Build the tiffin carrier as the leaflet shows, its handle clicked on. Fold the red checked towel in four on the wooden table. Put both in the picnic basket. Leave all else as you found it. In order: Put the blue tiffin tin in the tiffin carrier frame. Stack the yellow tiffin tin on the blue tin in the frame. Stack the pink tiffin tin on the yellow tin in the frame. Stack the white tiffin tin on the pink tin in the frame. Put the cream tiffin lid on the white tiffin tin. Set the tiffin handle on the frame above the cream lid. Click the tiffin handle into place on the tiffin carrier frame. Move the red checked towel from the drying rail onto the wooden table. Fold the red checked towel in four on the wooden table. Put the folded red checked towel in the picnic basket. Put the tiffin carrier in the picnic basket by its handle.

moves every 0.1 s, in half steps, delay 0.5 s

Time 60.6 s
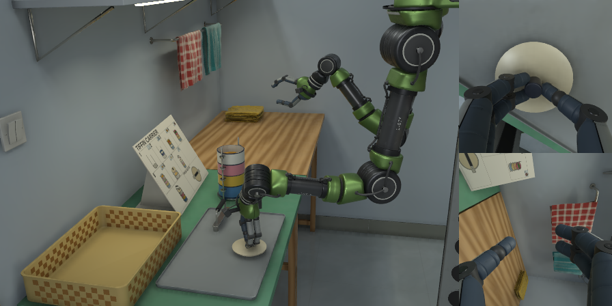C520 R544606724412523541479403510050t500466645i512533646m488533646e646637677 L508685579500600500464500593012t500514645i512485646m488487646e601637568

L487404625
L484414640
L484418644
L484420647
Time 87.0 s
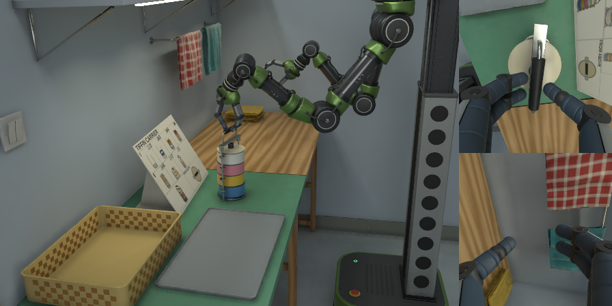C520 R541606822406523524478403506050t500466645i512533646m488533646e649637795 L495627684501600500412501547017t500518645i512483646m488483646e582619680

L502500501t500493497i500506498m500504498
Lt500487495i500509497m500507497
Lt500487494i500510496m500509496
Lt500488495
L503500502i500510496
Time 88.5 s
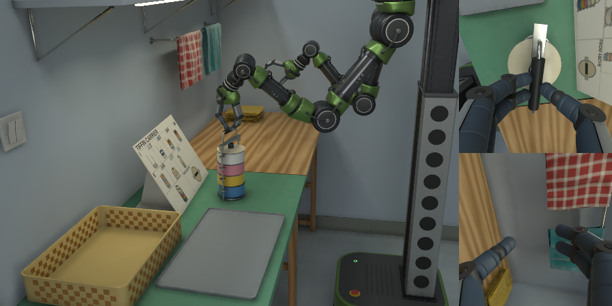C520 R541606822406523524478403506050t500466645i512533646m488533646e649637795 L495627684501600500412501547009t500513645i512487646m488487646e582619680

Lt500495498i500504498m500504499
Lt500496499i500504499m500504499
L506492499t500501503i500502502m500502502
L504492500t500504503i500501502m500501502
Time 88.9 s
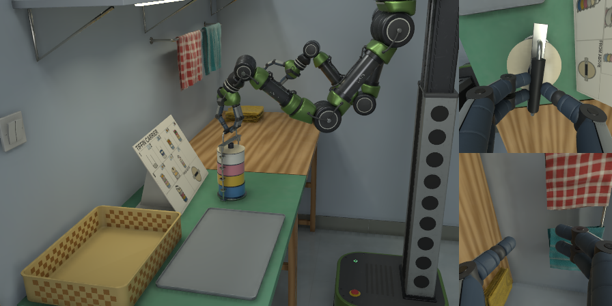C520 R541606822406523524478403506050t500466645i512533646m488533646e649637795 L496631684501600499411501547007t500513645i512488646m488488646e584621680

Lt500506502i500502501m500502501
Lt500494498i500505498m500505498
Lt500480489i500515492m500514492
L503504499t500469480i500522486m500522487
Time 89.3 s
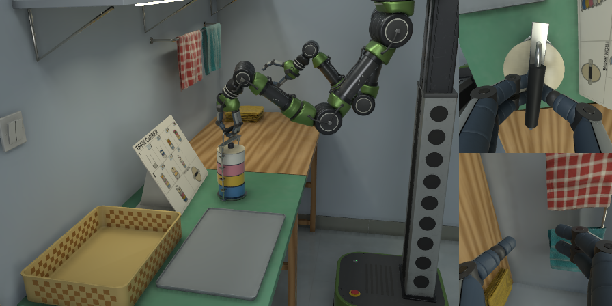C520 R541606822406523524478403506050t500466645i512533646m488533646e649637795 L495633684501600499411502546000t500506643i512494645m488493645e585621680

L503512499t500471480i500523486m500522487
L503518499t500475482i500521487
L503518499t500479485
L503518499
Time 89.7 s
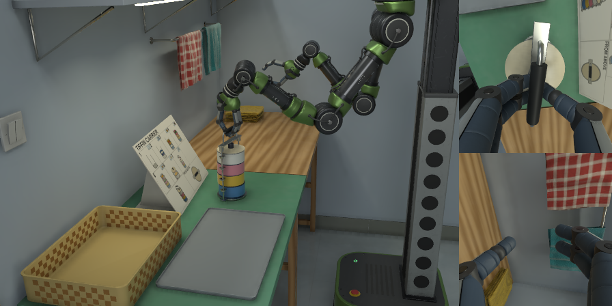C520 R541606822406523524478403506050t500466645i512533646m488533646e649637795 L495632684501600499411502546000t500507644i512496646m488496645e584621680

L503516499
L503516499
L503514499
L503514499i500518489
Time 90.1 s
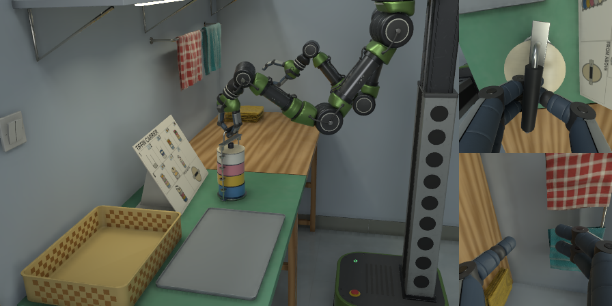C520 R541606822406523524478403506050t500466645i512533646m488533646e649637795 L496635684501600499411502546000t500498640i512501643m488501643e585622680

Lm500517490
L502512501t500482488i500515492m500514492
Lt500488492i500510495m500509495
Lt500491495i500507498m500506498
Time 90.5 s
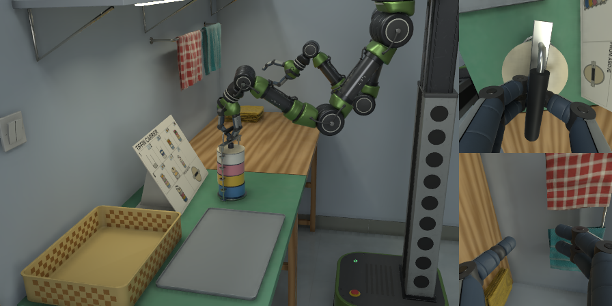C520 R541606822406523524478403506050t500466645i512533646m488533646e649637795 L496637683501600499411501546000t500498640i512501642m488501642e587622680

Lt500480486i500516491m500515491
L502514501t500479485i500517490m500516491
L502520501
L502524501
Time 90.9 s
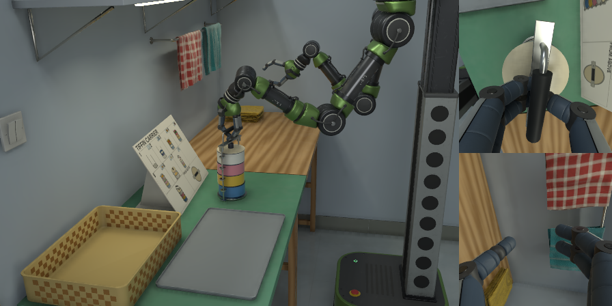C520 R541606822406523524478403506050t500466645i512533646m488533646e649637795 L496637683501600499411501546000t500499640i512502642m488502642e587622680

L502528501
L502532501
L502536501
L502536501
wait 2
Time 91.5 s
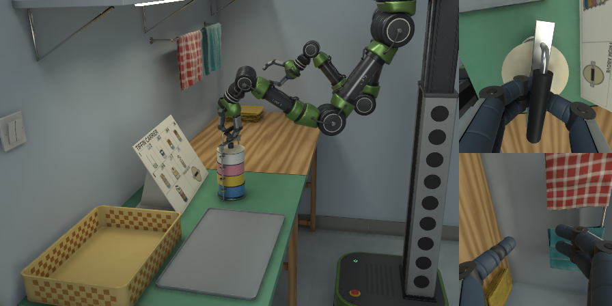C520 R541606822406523524478403506050t500466645i512533646m488533646e649637795 L496638683500600499411500546000t500498639i512503641m488502641e587622680

L500526500t500481487
L499518502i500516492
L499508502
L499498502
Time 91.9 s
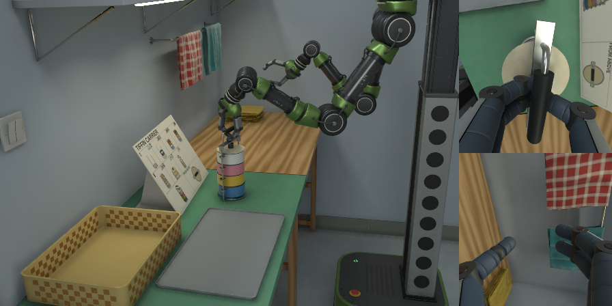C520 R542606822406523524478403506050t500466645i512533646m488533646e649637795 L496638683500600499411500546000t500497639i512503641m488503641e587623680

L499488502
L501478503i500516491
L502470501
L504468500t500480486m500515491
L504476500
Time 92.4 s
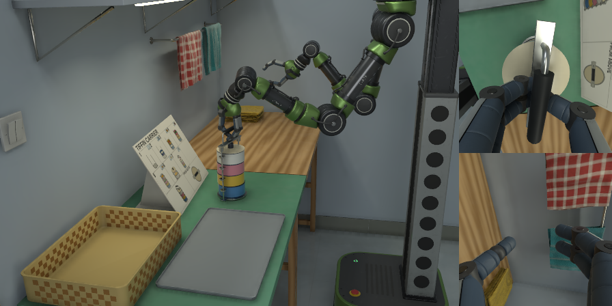C520 R541606822406523524478403506050t500466645i512533646m488533646e649637795 L496638683501600499411501546000t500497639i512503641m488503641e587622680

hold
Li500516490m500516490
hold
hold
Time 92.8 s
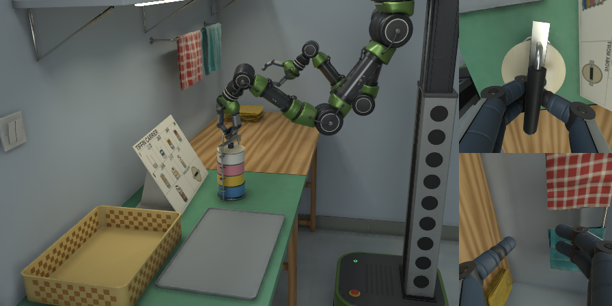C520 R541606822406523524478403506050t500466645i512533646m488533646e649637795 L495635684502600499411502546000t500498640i512504642m488503641e585621680

hold
hold
hold
hold
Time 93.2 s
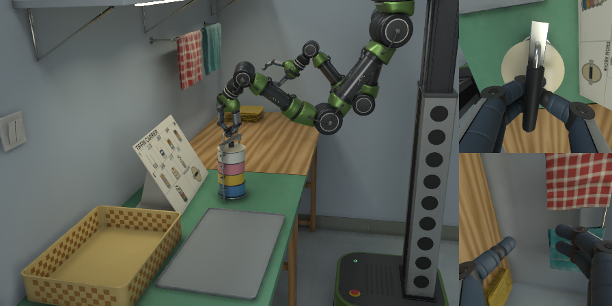C520 R541606822406523524478403506050t500466645i512533646m488533646e649637795 L495634683502600499411502546000t500498640i512504642m488503642e585621680

hold
hold
hold
hold
